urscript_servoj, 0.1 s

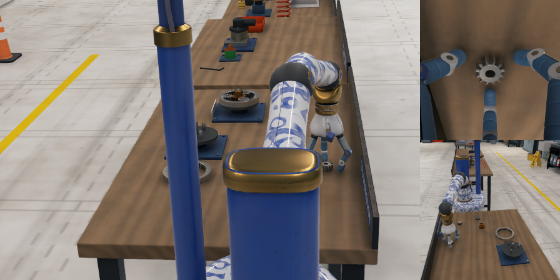R joints 1 59 -19 53 18 71 -82, 670 -96 18, -1 0 -100, 43 90 0, 65, tips 0 -41 147, 35 20 147, -35 20 147. Torso joints 492. Base. Camera -1076 -53 821, 91 14 -38, 13 -99 -6
servoj([0.0100, 1.0314, -0.3403, 0.9248, 0.3096, 1.2363, -1.4250])
rq_move(138)
set_thumb([0.000, -0.041, 0.147])
set_index([0.035, 0.020, 0.147])
set_middle([-0.035, 0.020, 0.147])
set_torso([0.492])
set_base([0.000, 0.000, 0.0000])

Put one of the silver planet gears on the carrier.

servoj([0.0102, 1.0311, -0.3397, 0.9256, 0.3096, 1.2336, -1.4262])
rq_move(139)
set_thumb([0.000, -0.040, 0.147])
set_index([0.034, 0.019, 0.147])
set_middle([-0.034, 0.019, 0.147])
set_base([0.000, 0.000, 0.0001])
